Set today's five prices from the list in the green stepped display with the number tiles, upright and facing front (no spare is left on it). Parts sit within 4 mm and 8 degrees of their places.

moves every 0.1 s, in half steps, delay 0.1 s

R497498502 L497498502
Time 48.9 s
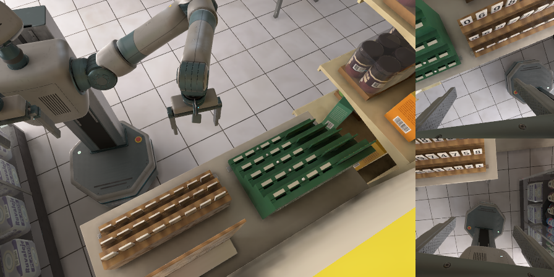C564 R373674334500600500403500475128e294622309 L490699358500600500403500475128e491645442

R497496502 L497494502
R497488502e503490498 L497486502e500488497
R497474502e503476498 L498472501e500474497
R497460502e503462498 L497458502e502460496
R497448502e503452500 L497446502e500450497
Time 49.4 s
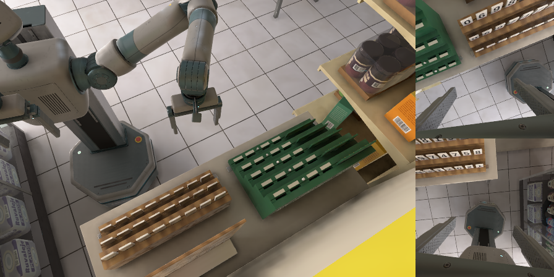C564 R374672334500600501403500475128e294618309 L490697358500600500403500475128e491641442

R496436501e504446502 L497434502e498442497
R496434501e504444502 L497434502e498440497
R497438502e503446500 L497438502e499442496
R498442501e504448499 L497444502e502446496
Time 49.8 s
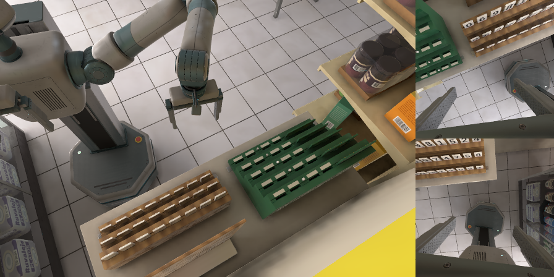C564 R373662334500600501403500475128e294609309 L490686358500600500403500475128e490631442

R498444501e504448499 L498444501e502448496
R498444501e504448499 L498444501e500446497
R497446502e502448499 L496446501e502448496
R497446502e502448499 L496444501e500446497
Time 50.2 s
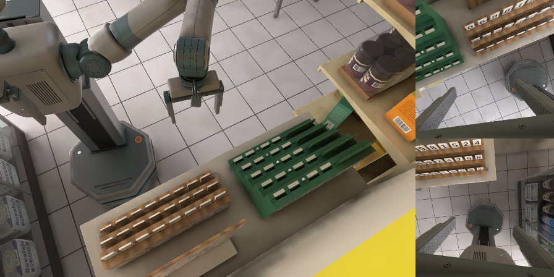C564 R374652334500600501403500475128e294600309 L490677358500600500403500475128e490622442

R496446501e502448499 L497444502e500448497
R496446501e503450498 L497444502e500448497
R497446502e503450498 L497446502e500448497
R497448502e503450498 L497448502e502450496
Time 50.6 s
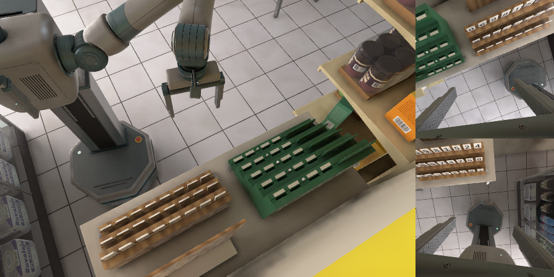C564 R373643334500600501403500475128e294591309 L490668358500600500403500475128e490613442

R497448502e503450498 L497448502e502448496
R497448502e503448498 L497446502e502448496
R497446502e503446498 L497444502e500446497
R497448502e503448498 L497446502e503448498
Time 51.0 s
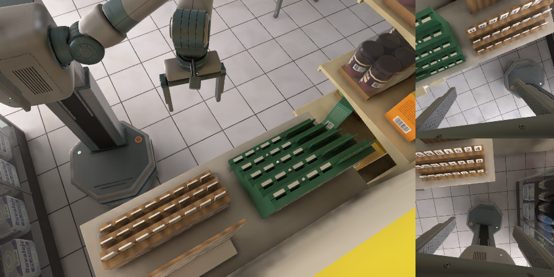C564 R374635334500600501403500475128e294582309 L490660358500600500403500475128e490605442

R497456502e502450496 L497456502e506454498
R497470502e502464496 L497468502e505468496
hold
hold
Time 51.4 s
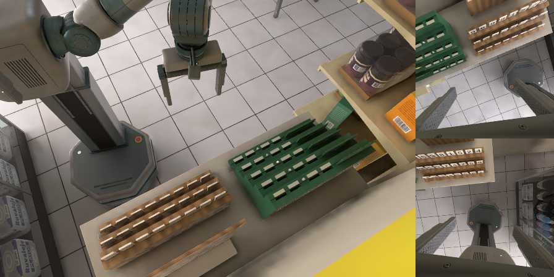C564 R374628334500600500403500475128e294575309 L490653358500600500403500475128e491598442

R496496501
hold
hold
hold
B500501500
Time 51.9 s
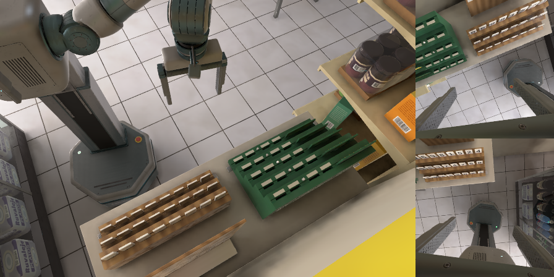C564 R373628334500600501403500475128e294575309 L490653358500600500403500475128e491598443

B498506499
B495515497
B491525495
B488534493
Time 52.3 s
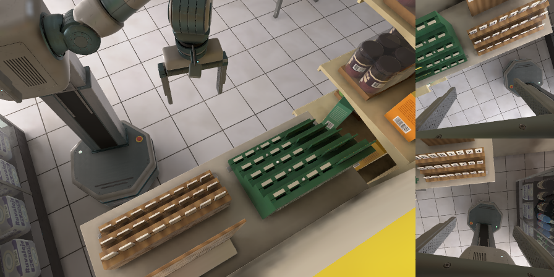C564 R375628335500600501403500476128e298575312 L492652359500600500403500475128e496599445

B486541491
B484548490
B482553489
B481557488
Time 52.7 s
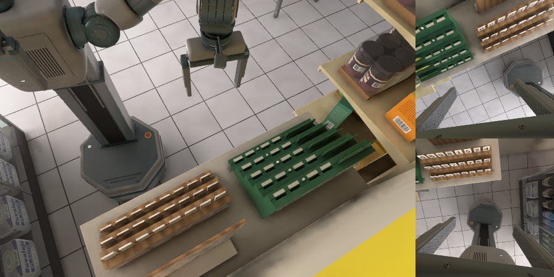C564 R391628346500600500402500478128e313575325 L508653367500600500402500478128e515599452

B481558488
B481559488
L496498501 B481557488
B481555489
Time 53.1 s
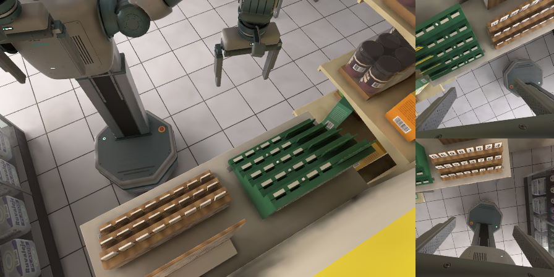C564 R411628358500600500402500482128e332575340 L529653375500600500402500482128e538598459

B483551490
B485545491
B487538492
B490530494
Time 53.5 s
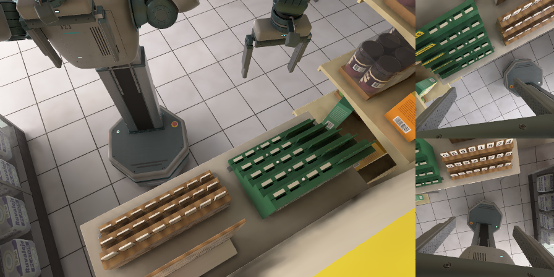C564 R428628369500600500401500485128e347575352 L547653381500600500401500485128e557598465

B493521496
B496511498
hold
hold
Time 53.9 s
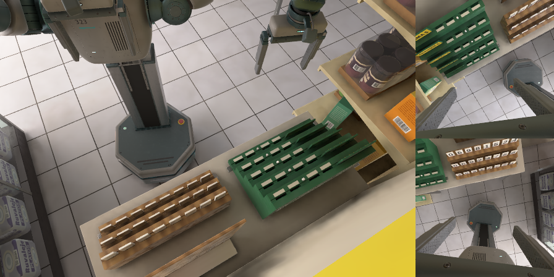C564 R435628372500600500401500486128e351575355 L553653383500600500401500486128e563598466

hold
hold
hold
R503498506 L501520504497498500460
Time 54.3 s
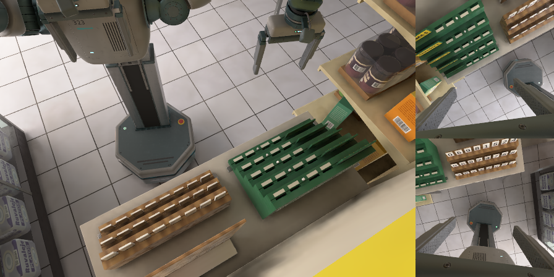C564 R433628371500600501401500486128e352575355 L552653383500600500401500486128e563598467

R497498503 L496544504496498498460
L489580502494496497460
L487608501494496497463
L483628499493494498500
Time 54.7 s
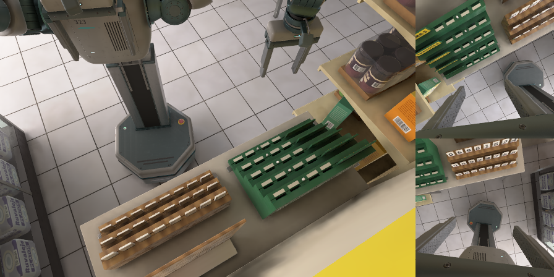C564 R434628372500600500401500486128e352575355 L552661383501600498401501484070e566606468

L482638498493494498500
L476640495490492498500
L469638490490492495500
L460634486490492495500
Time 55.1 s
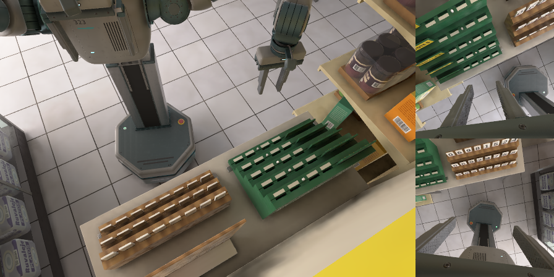C564 R434628372500600501401500486128e352575355 L549685382502600494402501480051e571618468

L451632480489494497500
L443628474489492497500
L438620468489492497500
L436602466490492498500
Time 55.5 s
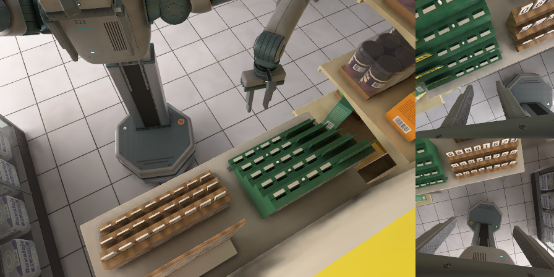C564 R434628372500600500401500486128e352575355 L542708378505599488403502476051e576634461

L438584465490492498500e510708440
L439570466490494498500e493686439
L425564457490494495500e478672417
L406566448490492495500e462680396
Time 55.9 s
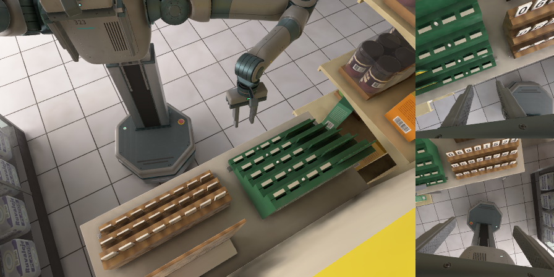C564 R434628372500600500401500486128e352575355 L532722372506598483404501471051e576667450

L391558434489492497500e446666373
L381548427487490495500e442626360
L379534424487492495500e440584352
L377522423487492495500e440546346
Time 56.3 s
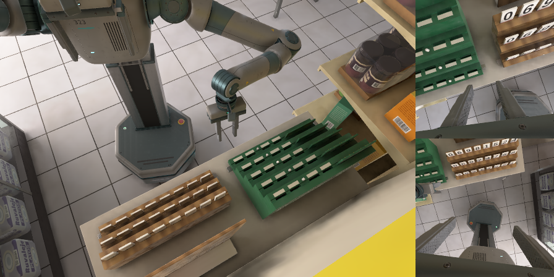C564 R434628372500600500401500486128e352575355 L514733361510597478406502466051e567690428

L376514424489492497500e436526344
L377508423489492497500e430506344
L377508423489492497500e426492348
L379508421489492497500e421476352
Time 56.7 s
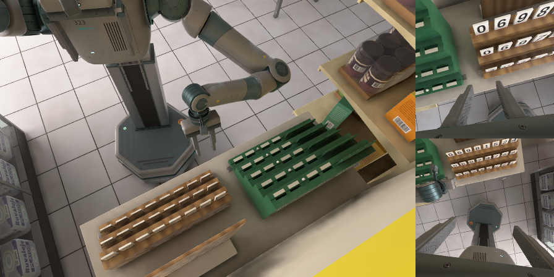C564 R434628372500600500401500486128e352575355 L494736348513595472408502462051e555693401

L377512420489492497500e417464356
L380516420490492498500e411456365
L382522419490494498500e405462378
L387530419490494498500e398486398
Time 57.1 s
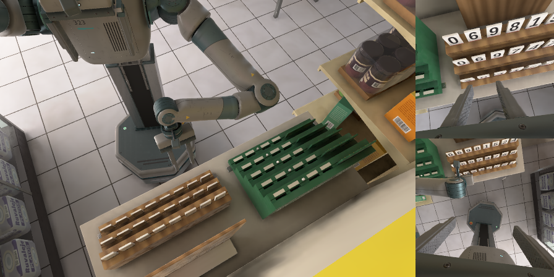C564 R434628372500600500401500486128e352575355 L474738334517593468410501457051e540687378

L400538421490494498500
L417548430492494500500
L444546445493496498500
L470542465493496498500
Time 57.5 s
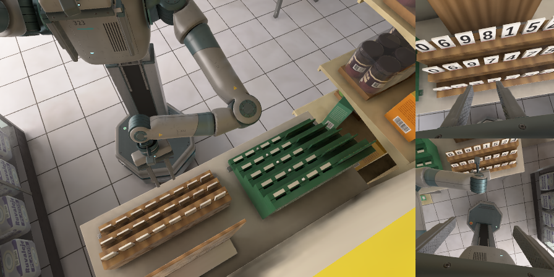C564 R434628372500600500401500486128e352575356 L458745321520591464412501453051e525690367

L489528483
hold
hold
hold
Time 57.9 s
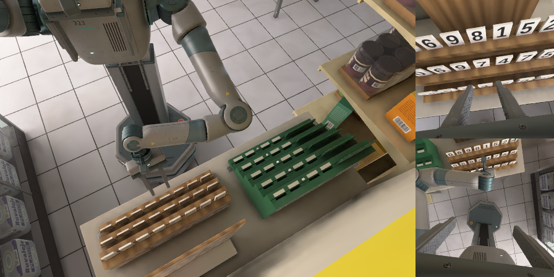C564 R434628372500600500401500486128e352575356 L456750317521590462412500452051e522692366

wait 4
L497496503
hold
hold
hold
L501518501
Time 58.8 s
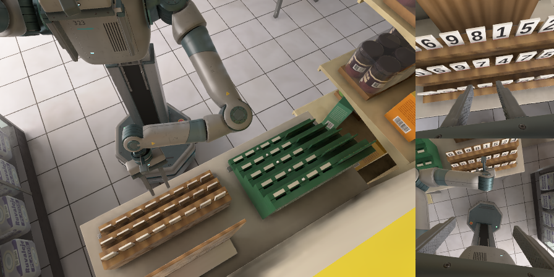C564 R434628372500600501401500486128e352575356 L455750317521590462412500452051e522692366

L504538499
L509564495e504524516
L510576491e503528519
L510578488e501530518
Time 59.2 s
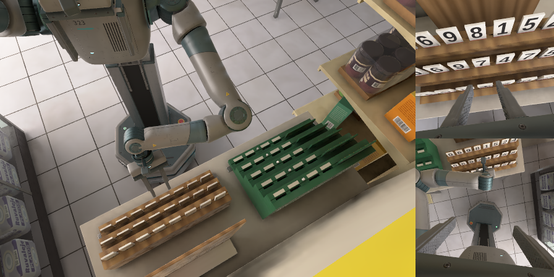C564 R434628372500600500401500486128e352575356 L456757316521590462412500452051e523696368

L509570486e498528515
L506556489e498522513
L505542490e497516508
L503528494
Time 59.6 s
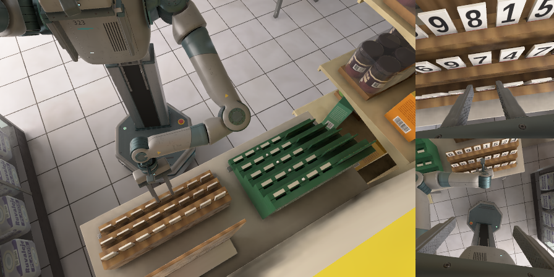C564 R434628372500600500401500486128e352575355 L458768314521590462412500452051e522700371

L502518496
hold
hold
L499500501
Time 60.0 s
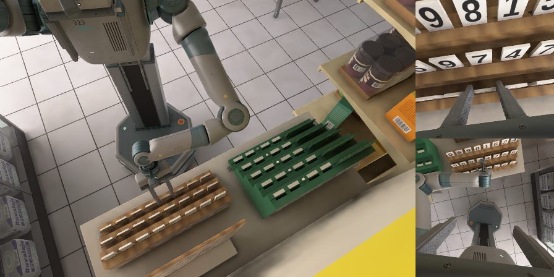C564 R434628372500600500401500486128e352575355 L459772313521590462412500452051e522701371

L499498501500500500484
hold
hold
L500500503
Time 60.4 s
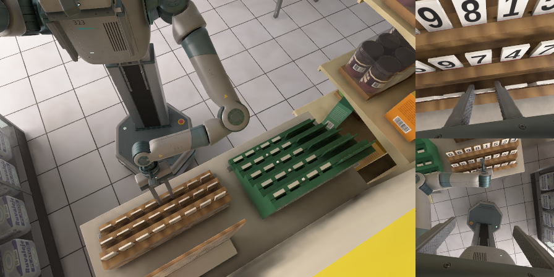C564 R434628372500600501401500486128e352575355 L459772313521590462412500452043e522701371

L500498503500500500490
L500492503500500500490
L500482503
L500470503
L498458504
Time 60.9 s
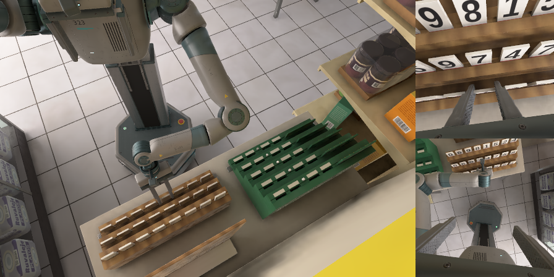C564 R434628372500600501401500486128e352575355 L459771313520590462412500452043e523700371

L500440511
L501424521e513466488
L517416533e528460496
L539416540e549456509
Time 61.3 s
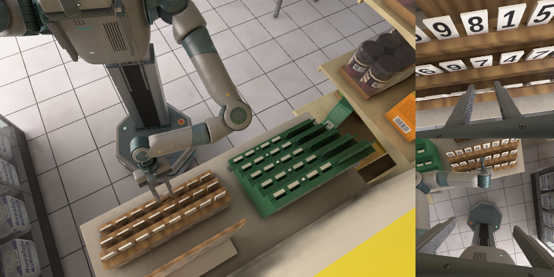C564 R434628372500600501401500486128e352575355 L459761315520590462412500452043e525695370

L575426537e575454532
L605438529e594450552
L624448522e603448568
L632452520e604446578
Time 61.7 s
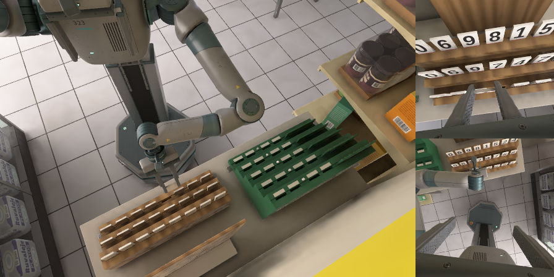C564 R434628372500600501401500486128e352575355 L472749320520590462412500452043e539687377

L632454517e600448585
L632454517e594446590
L632454517e587444594
L632454517e578446597
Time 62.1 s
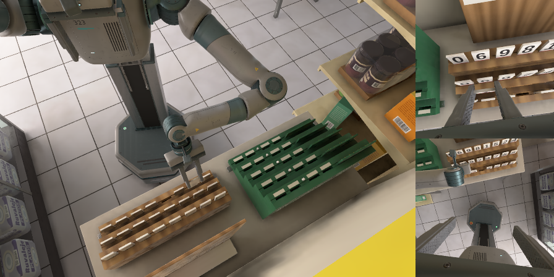C564 R434628372500600501401500486128e352575355 L494741323520590462412500452043e556678392

L632454517e572444599
L632454517
L632454517
L632452517
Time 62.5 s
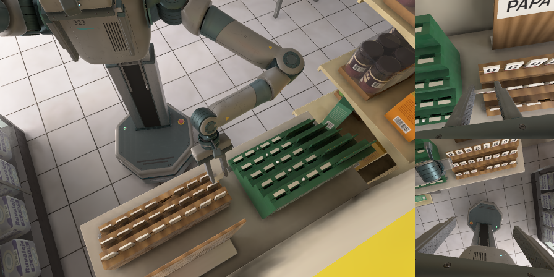C564 R434628372500600501401500486128e352575355 L517734326520590462412500452043e568669410

L632452517
L632454517
L632454517
L632454517
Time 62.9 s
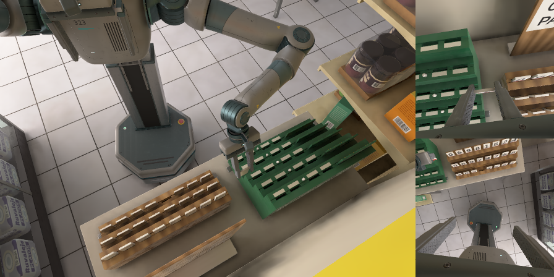C564 R434628372500600501401500486128e352575355 L540727328520590462412500452043e574662426

L632452517
L632452517499498499500
L632452517
L631452515
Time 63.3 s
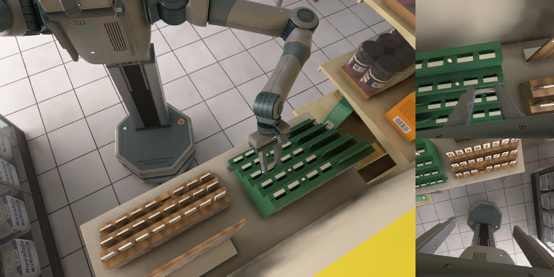C564 R434628372500600500401500486128e352575355 L562719331520590462412500452043e576657438

L631452518
L632452517
L632454517
L631456515e504484510
